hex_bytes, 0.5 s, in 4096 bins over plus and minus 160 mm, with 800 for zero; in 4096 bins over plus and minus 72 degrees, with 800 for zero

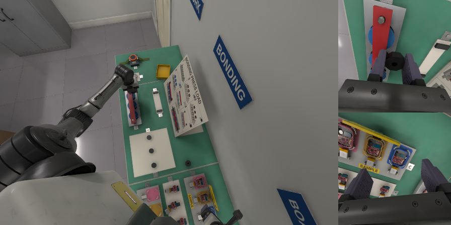R 200 728 -229, 16 98 9, 71 -5 -70, 94. L -234 748 444, 1 100 -1, 97 0 25, 33. Base. Head 41 69. Camera 845, 0 93 36, 100 0 0

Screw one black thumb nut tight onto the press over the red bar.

800800800800800800000A6F6BD8147FF80360AB1B800800800800800
